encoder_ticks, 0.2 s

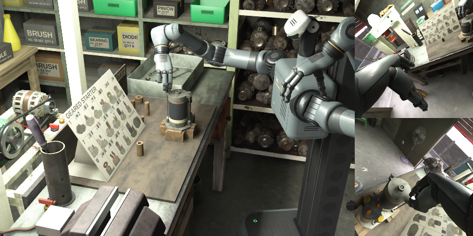R joints 68 52 -28 90 109 -92 -36, 581 -115 1031, 1 7 -100, -1 100 7, 6, tips 16 35 123, 25 59 125, 6 56 124, -14 43 56. L joints -66 83 136 114 126 -115 25, 208 422 1249, 0 1 -100, -100 0 0, 96, tips 17 13 122, 29 -106 123, 6 -107 125, -18 -107 121. Torso joints 515. Base. Camera 676 1584 1848, -7 -87 -49, -100 8 -1
2822,2641,1724,3076,3284,997,1638,6,16,35,123,25,59,125,6,56,124,-14,43,56,1301,2995,3599,3347,3476,737,2327,96,17,13,122,29,-106,123,6,-107,125,-18,-107,121,515,0,0,2048

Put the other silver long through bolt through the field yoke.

2818,2641,1724,3079,3282,1000,1637,0,18,51,118,24,50,122,6,51,122,-13,43,56,1301,2995,3600,3347,3476,737,2328,96,17,13,122,29,-106,123,6,-107,125,-18,-107,121,515,0,0,2048
